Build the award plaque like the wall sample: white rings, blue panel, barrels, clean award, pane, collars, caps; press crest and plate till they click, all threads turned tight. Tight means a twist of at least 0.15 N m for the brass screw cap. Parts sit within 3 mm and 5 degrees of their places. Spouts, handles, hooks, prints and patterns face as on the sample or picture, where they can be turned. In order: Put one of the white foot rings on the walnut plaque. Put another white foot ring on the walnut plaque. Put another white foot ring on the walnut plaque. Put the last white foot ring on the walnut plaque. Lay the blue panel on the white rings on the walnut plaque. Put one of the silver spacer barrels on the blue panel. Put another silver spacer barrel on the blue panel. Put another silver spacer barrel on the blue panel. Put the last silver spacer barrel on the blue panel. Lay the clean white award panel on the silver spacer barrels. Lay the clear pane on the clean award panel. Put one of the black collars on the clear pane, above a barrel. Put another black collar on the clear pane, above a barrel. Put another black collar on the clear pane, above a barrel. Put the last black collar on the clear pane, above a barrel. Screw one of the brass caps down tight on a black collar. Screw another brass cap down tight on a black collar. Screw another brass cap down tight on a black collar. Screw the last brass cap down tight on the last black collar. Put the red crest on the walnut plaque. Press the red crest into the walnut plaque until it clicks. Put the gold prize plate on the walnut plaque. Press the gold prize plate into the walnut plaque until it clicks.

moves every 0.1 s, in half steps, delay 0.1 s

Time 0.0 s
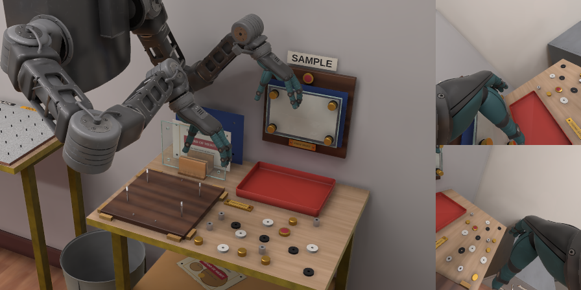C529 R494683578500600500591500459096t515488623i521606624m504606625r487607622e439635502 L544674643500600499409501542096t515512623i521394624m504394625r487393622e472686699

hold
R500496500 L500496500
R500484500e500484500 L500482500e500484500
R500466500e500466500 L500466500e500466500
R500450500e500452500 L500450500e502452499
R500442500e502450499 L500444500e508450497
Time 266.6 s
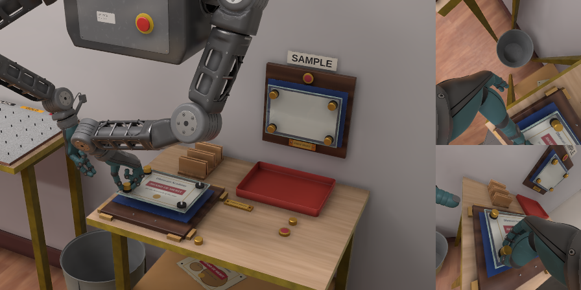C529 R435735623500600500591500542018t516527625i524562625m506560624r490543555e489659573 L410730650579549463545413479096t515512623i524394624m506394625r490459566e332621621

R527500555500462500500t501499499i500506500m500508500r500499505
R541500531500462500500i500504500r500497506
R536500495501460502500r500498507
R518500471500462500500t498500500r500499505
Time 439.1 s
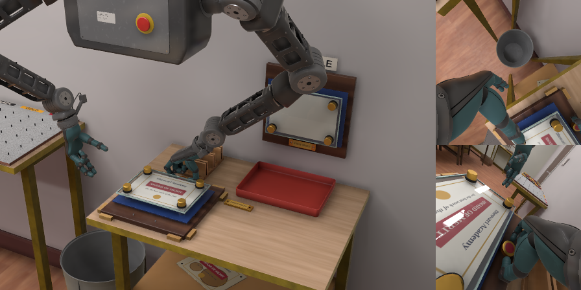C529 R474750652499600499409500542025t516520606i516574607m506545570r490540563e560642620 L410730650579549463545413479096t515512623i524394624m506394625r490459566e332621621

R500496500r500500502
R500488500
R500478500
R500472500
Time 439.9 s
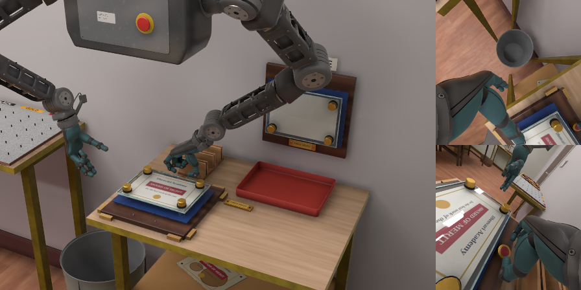C529 R474745652499600499409500542024t516520606i517574607m506544574r490540566e563640620 L410730650579549463545413479096t515512623i524394624m506394625r490459566e332621621

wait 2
Ri500500501
Rt501497506i500505508m500500507
Rt502489515i501516516m499505526
Rt500478517i503525515m499530545
Rt499473509i504522507m500552540
Rt500481502i506513501m501551522
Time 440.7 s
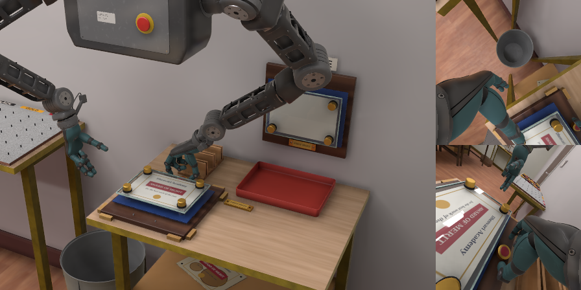C529 R474745652499600499409500542048t518508621i517592624m505550603r490540566e563640621 L410730650579549463545413479096t515512623i524394624m506394625r490459566e332621621

Rt499491499i505506499m502534505
Rt498496499m501516500
hold
hold
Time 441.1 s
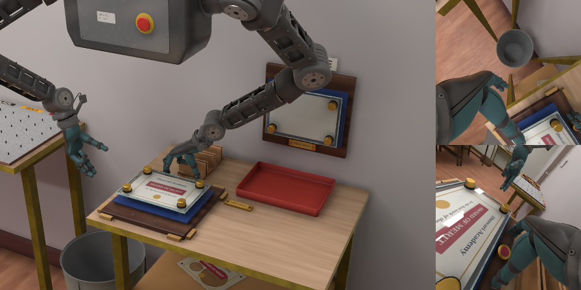C529 R474745652499600499409500542096t516489623i524606624m506604625r490540566e563640621 L410730650579549463545413479096t515512623i524394624m506394625r490459566e332621621

hold
hold
R515496493503500498500
R531492489508500497500
R550488480511500494500
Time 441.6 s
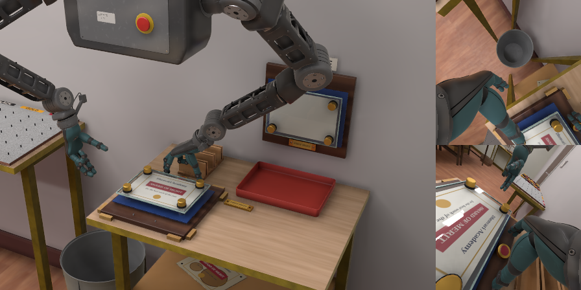C529 R475744651500600500409500542096t515488623i524606624m506606625r490540566e564640620 L410730651579549463545413479096t515512623i524394624m506394625r490459566e332621621

R556486477514500492500
R553490480512502493500
R539500482509502496500
R521510491506500498500
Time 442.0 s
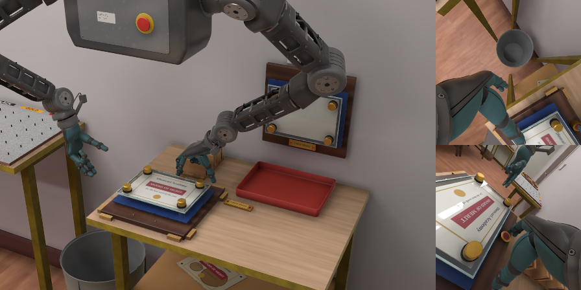C529 R486742648504600508410500543096t515488623i524606624m506606625r490540566e571638608 L410730650579549463544413479096t515512623i524394624m506394625r490459566e332621621

R508516497
R502520499
R502518499
R503520498i500499500
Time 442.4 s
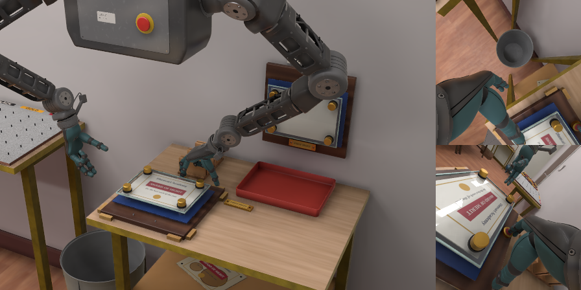C529 R488745647504599511410499543096t515488623i524607624m506607625r490540566e571639604 L410730651579549463545413479096t515512623i524394624m506394625r490459566e332621621

R503524498
R502530499
R502534499i500496501
R502538499i500496502m501499501
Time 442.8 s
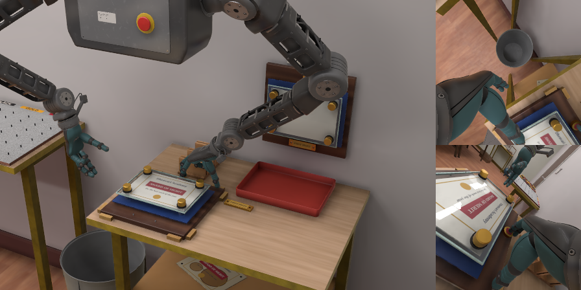C529 R488746647500599512409495542096t515488623i523609623m506607625r490540566e571640603 L411730650579549463544413479096t515512623i524394624m506394625r490459566e332621621

R500540497i500494502
R500540497m501497501
Rt501501501i501493503
Rt501502501i501492503
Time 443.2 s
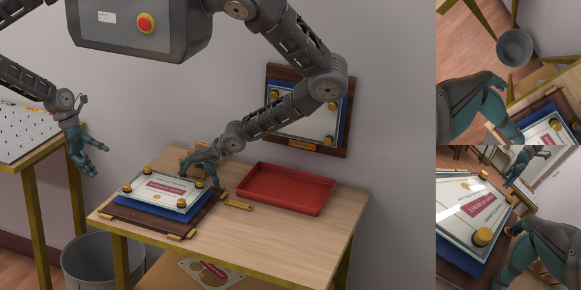C529 R488746647498599513409492542096t514486622i523609623m506607625r490540566e571640602 L411731650579549463544413479096t515512623i524394624m506394625r490459566e333621621

hold
Rt501502501i501491503
Ri501490503
Rt501503501i501489503
R500530497i501488503
R500516497t502504501i501487503m502498500
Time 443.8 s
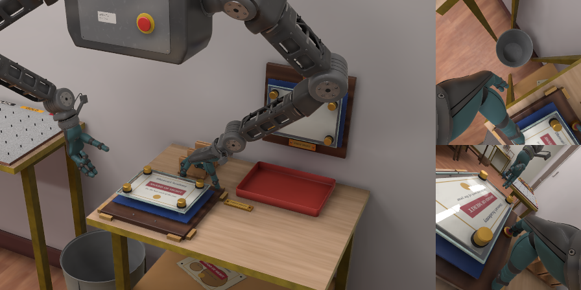C529 R488746647497599513410492542096t515486622i523608623m506606625r490540566e571640602 L411730650579549463544413479096t515512623i524394624m506394625r490459566e332621621

R499502498i501486504
R499486498i501485504
R500474497t499499500i500485504m501500500
R502468496t499498500m500501500
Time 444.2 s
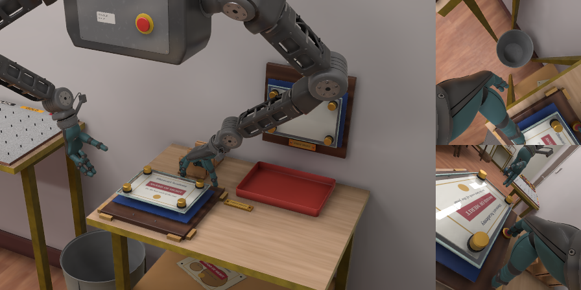C529 R487744647502599511410497543096t516490623i525598626m508605625r490540566e572639603 L410730651579549463545413479096t515512623i524394624m506394625r490459566e332621621

R500474500i499505500
R498488501t500499500i500512498m499501500
Ri500512497m499501500
hold
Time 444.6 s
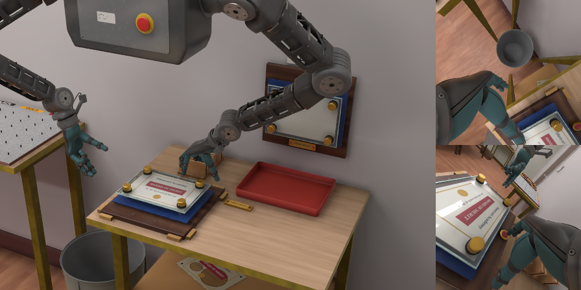C529 R488740647505599510410500543096t515488623i524602626m507606626r490540566e574637604 L410730650579549463545413479096t515512623i524394624m506394625r490459566e332621621

hold
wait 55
R511494491
R524486482498500501500
R549478465497502502500
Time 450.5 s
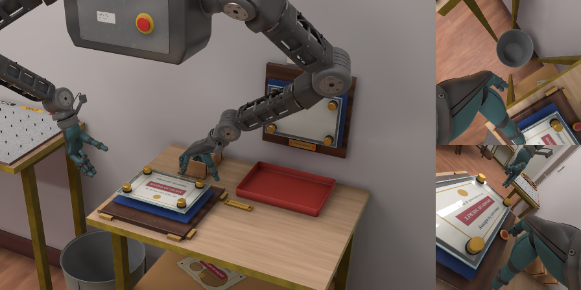C529 R488740647505599510410500543096t515488623i524604625m506606626r490540566e574637604 L410730651579549463545413479096t515512623i524394624m506394625r490459566e332621621

R566472455494502502500e549446468
R581476441492502503500e551436461
R585486437492502503500
R586504434492502503500
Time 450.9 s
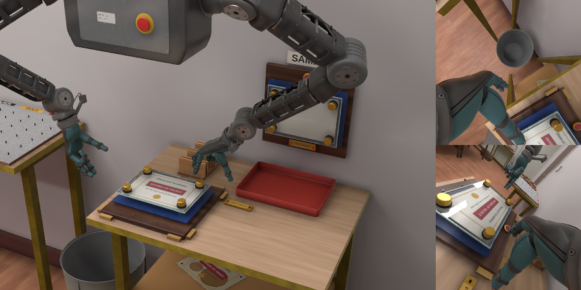C529 R500735638503600507410500544096t515488623i524604625m506606626r490540566e583627597 L410730650579549463544413479096t515512623i524394624m506394625r490459566e332621621

R583518437492502503500
R577536443492502503500
R571546451492502503500
R551542461
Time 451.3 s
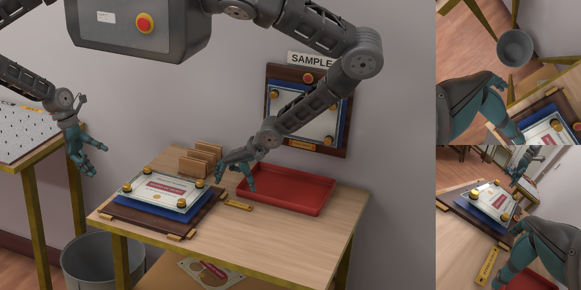C529 R517738626501600502411500545096t515488623i524604625m506606626r490540566e588619589 L410730650579549463544413479096t515512623i524394624m506394625r490459566e332621621

R533530474497500502500
R514516489498500501500
hold
R501500502
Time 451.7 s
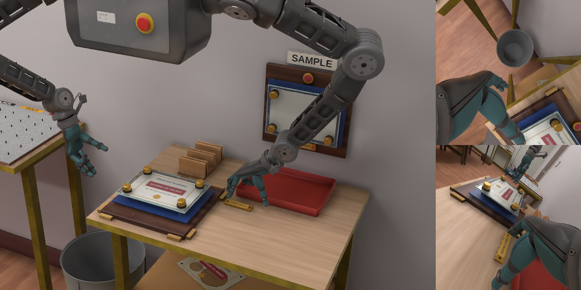C529 R524744620499600499411500545096t515488623i524604625m506606626r490540566e588619588 L410730650579549463545413479096t515512623i524394624m506394625r490459566e332621621

hold
hold
hold
hold
hold
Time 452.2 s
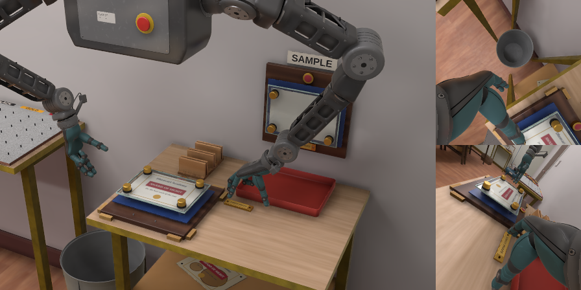C529 R525744620500600499411500545096t515488623i524604625m506606626r490540566e588619588 L410730650579549463545413479096t515512623i524394624m506394625r490459566e332621621

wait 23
R500514500
R498526501
R497528500
R497520500
R502514499
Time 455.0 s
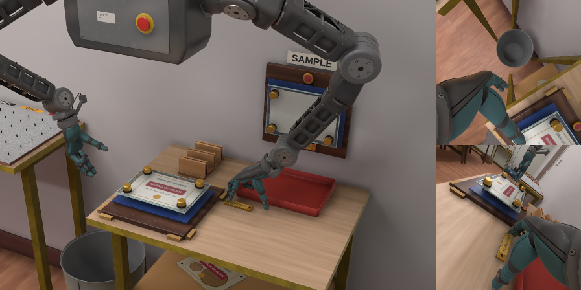C529 R524748620500600499411500545096t515488623i524604625m506606626r490540566e586622589 L410730650579549463545413479096t515512623i524394624m506394625r490459566e332621621

R505512496
R510510493
R516510488
R519508485
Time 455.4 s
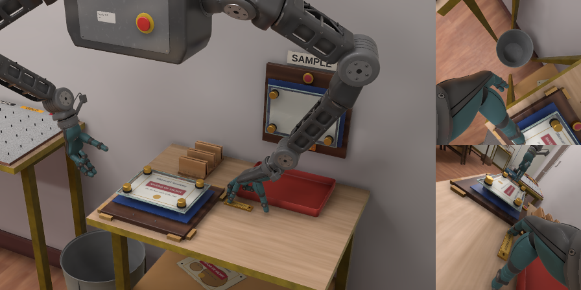C529 R525749620498600500411498545096t515488623i524604625m506609624r490540566e585623588 L410730650579549463545413479096t515512623i524394624m506394625r490459566e332621621

R521506484m500495501
R519500485i500502499m500492502
R511492489m500491502
R493482500i500503499m500492502
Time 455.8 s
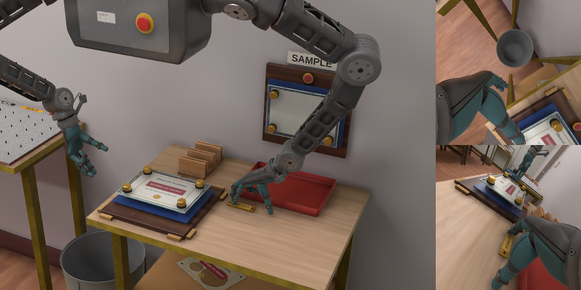C529 R528749618498600500411498545096t515488623i524604625m506611624r490540566e586622587 L410730650579549463545413479096t515512623i524394624m506394625r490459566e332621621

R474474512i500503499
R465474520m500502500
R468480514
R480490510m500503499
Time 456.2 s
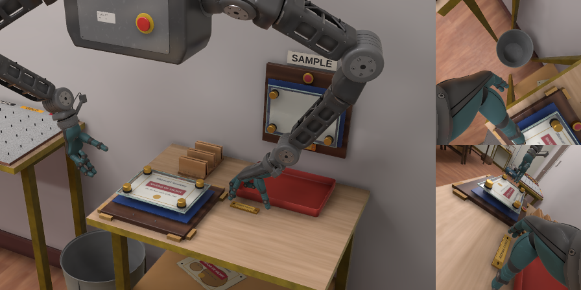C529 R525745619500600499411500545096t515488623i524606624m506603626r490540566e587620588 L410730651579549463545413479096t515512623i524394624m506394625r490459566e332621621

R492496503
hold
hold
R500500500
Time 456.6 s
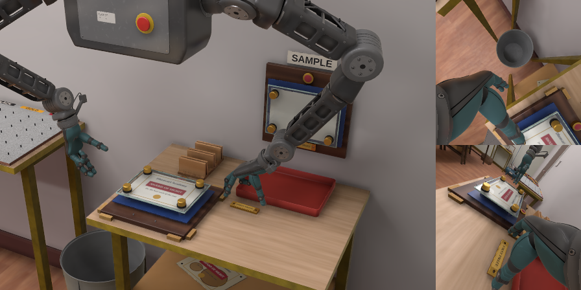C529 R522744620500600499411500545096t515488623i524606624m506606625r490540566e587620588 L410730650579549463545413479096t515512623i524394624m506394625r490459566e332621621

hold
hold
R498512501t500501500m500499500
R497524502500502500500t500505502i500497501m500497501r500500499
R497530502t500503501m500497500r500500501
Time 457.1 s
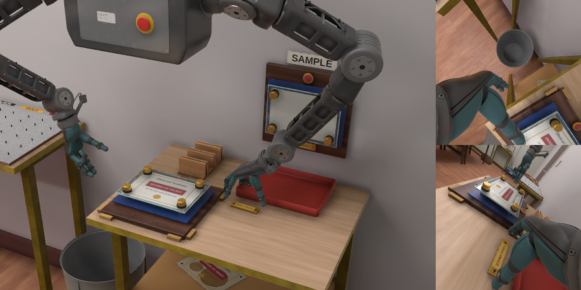C529 R522745620500600499411500546096t515489623i524606624m506606625r490540566e587621588 L410730650579549463545413479096t515512623i524394624m506394625r490459566e332621621

R498528501t500508501i500493501m500495500r500500501
R501524502m500496500
R500518500i500495500m500495500
R500510500t500497500i500496500m500495500
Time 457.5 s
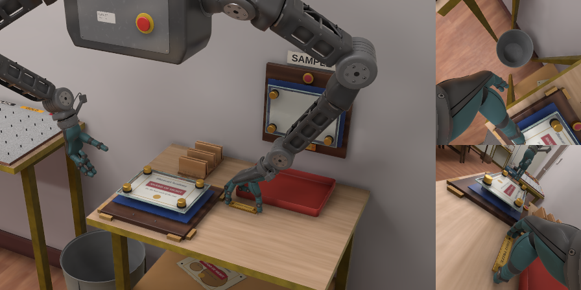C529 R522750620500600499411500546088t515496625i524599625m506600625r490540566e584625589 L410730650579549463545413479096t515512623i524394624m506394625r490459566e332621621

Ri500501500m500495500
Rm500494500
Ri500502500
Rt500499500m500494501
Rm500494501
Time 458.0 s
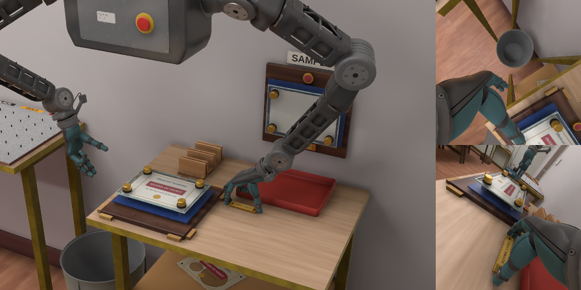C529 R521751621499600500411499546090t515492624i524599625m506597625r490540566e584626589 L410730651579549463545413479096t515512623i524394624m506394625r490459566e332621621

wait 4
Rm500494500
Rt500504501i500498500m500497500r500500499
Rt500509502i500496501m500495501r500500497
Rt500513502i500494501m500494500
Rt500511502m500492501r500500497
Rr500500497
